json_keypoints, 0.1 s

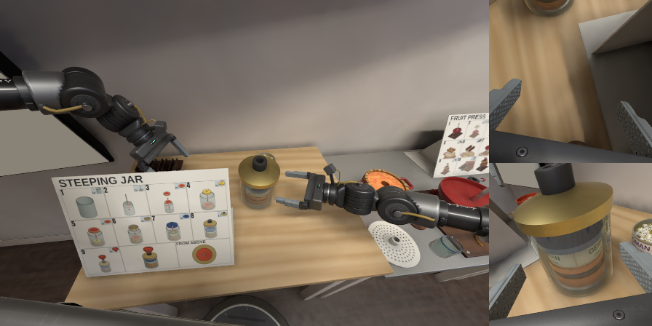R 494 -96 112, 31 91 -26, 95 -33 -1, 110. L 493 268 172, -3 -48 -87, -95 27 -12, 110. Base. Head 5 45. Camera 131 8 579, 70 6 -71, 9 -100 0
{"right": {"points": [456.1, -205.2, 144.0, 432.4, -74.5, 112.8, 555.2, -117.0, 112.1]}, "left": {"points": [497.1, 326.7, 277.4, 431.3, 286.2, 164.9, 555.1, 250.8, 180.0]}, "base": [0.0, 0.0, 0.000], "head": [0.091, 0.789]}

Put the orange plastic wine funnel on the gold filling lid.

{"right": {"points": [456.1, -205.4, 143.9, 432.4, -74.7, 112.6, 555.2, -117.1, 111.9]}, "left": {"points": [487.3, 386.7, 260.4, 424.2, 327.2, 155.1, 552.3, 311.5, 167.1]}}
